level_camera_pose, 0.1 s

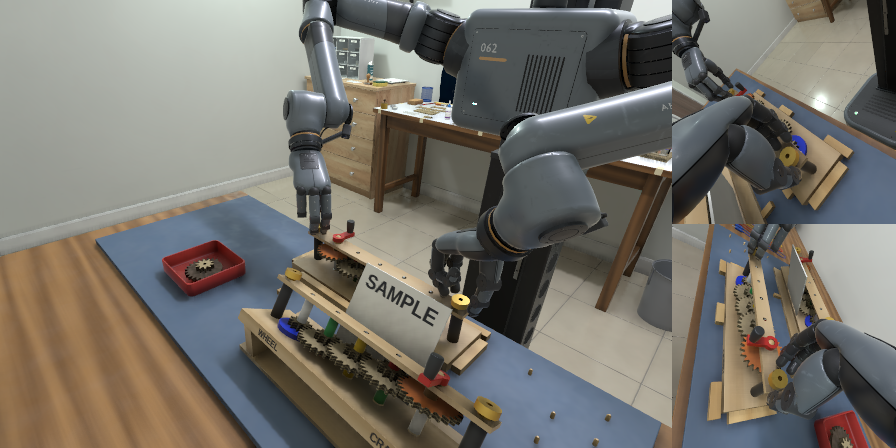R -27 348 692, 0 100 -1, 16 -1 -99, 33, tips 17 22 124, 26 71 124, 6 71 125, -13 40 67. L 192 347 464, 0 100 0, 40 0 -92, 33, tips 17 -22 124, 26 -72 125, 6 -72 125, -13 -40 66. Camera 1260, 1 45 89, 100 -3 0
R493587423500600499516499401033t500500500i500500500m500500500r500500500 L548587366500600500540500408033t500500500i500500500m500500500r500500500

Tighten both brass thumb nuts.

R493587423499600500533500406033i500499500 L548587366500600500555500417034r500499499
